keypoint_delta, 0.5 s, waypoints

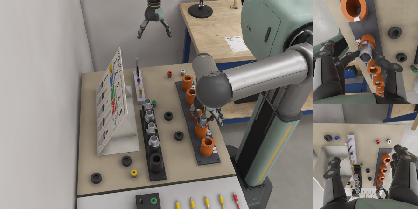R -7 816 1204, 0 100 -1, 97 0 24, 126, tips 0 -75 145, 23 74 147, 0 74 147, -23 74 147. L 211 971 794, 8 100 -1, -97 8 22, 24, tips 0 22 144, 23 -80 145, 0 -20 145, -23 -78 144. Base. Camera 1951, 1 74 67, 100 -1 0

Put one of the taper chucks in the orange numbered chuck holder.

R500500500t500500500i500500500 L500500500491501503510499499t500507500i500497499m500493501r500497499 B500500500
